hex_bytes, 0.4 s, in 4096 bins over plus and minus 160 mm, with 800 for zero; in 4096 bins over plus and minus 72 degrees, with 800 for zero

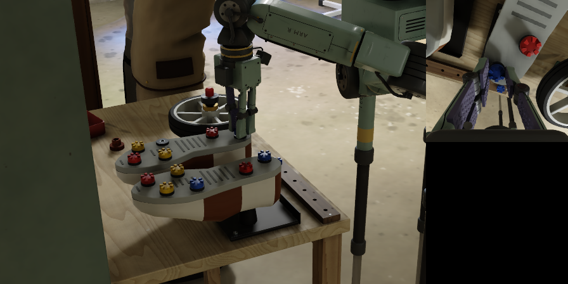R 23 603 1320, 0 100 0, -66 0 76, 23. Base. Camera 756, -2 44 90, 100 5 0

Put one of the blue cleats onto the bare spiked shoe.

8037FA8027FF803C4FB90800800800
